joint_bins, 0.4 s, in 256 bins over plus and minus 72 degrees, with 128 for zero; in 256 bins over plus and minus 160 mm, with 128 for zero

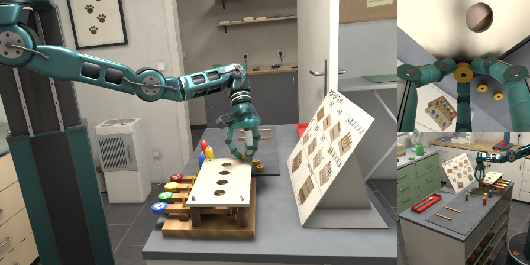R joints -89 60 35 -40 -100 -87, 163 565 112, 0 0 -100, -98 18 1, 23, tips 0 -21 152, 17 10 152, -16 9 152. Torso joints 679. Base. Camera 1018 177 466, -92 27 -28, 30 95 -10

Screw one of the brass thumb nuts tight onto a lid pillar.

130 107 172 140 149 64 49 128 126 128 130 129 128 127 129 128 128 128 128 128
